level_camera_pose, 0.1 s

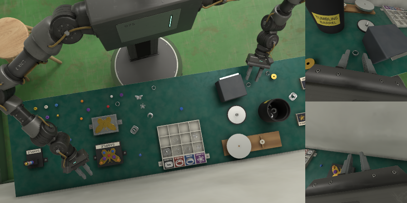R -299 1209 -205, 40 59 -70, -87 0 -50, 22. L 509 1312 260, -15 61 -78, -98 0 19, 38. Base. Camera 1354, 0 99 11, 100 0 0
R425802199540559430413500450022 L627828315485561422402500519038 B500500500

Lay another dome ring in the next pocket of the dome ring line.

L626832310485561423402500519038
